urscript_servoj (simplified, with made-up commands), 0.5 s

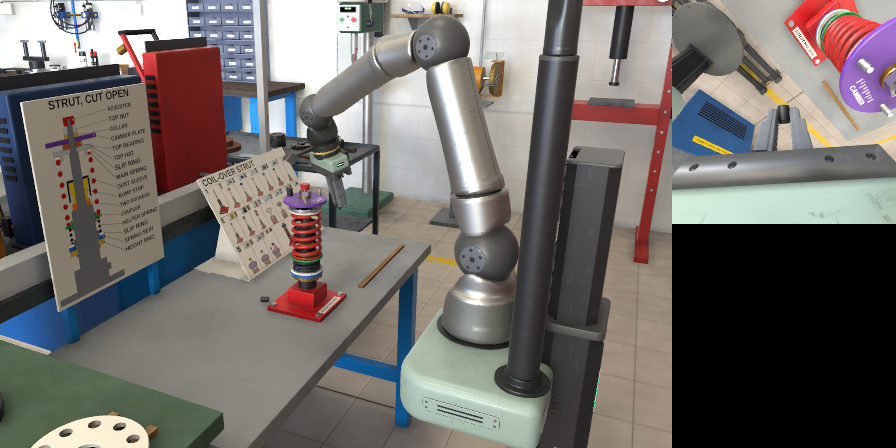R joints 14 13 -4 108 -15 64 -66, 434 -183 1045, -14 -21 -97, 82 -57 0, 14. Torso joints 502. Base. Camera -179 1057 1483, 42 -84 -34, -89 -45 -1
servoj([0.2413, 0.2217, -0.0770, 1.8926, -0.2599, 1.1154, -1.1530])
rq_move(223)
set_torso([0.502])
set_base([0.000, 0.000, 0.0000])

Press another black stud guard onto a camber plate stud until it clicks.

servoj([0.0508, 0.4389, -0.0996, 1.6229, -0.6452, 1.4649, -0.9597])
rq_move(255)
